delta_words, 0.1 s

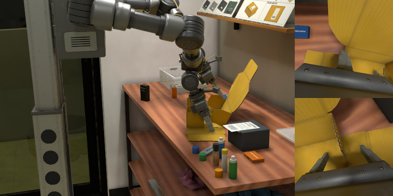R 245 609 1782, 41 91 -3, -8 0 -100, 99. L 314 531 2005, 54 84 -5, -8 0 -100, 0. Base. Camera 1406, -1 26 96, 100 3 0

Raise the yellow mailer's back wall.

R right 1 down 14 away 1 open 1 L left 24 down 9 away 4 tipright 1 B500500500
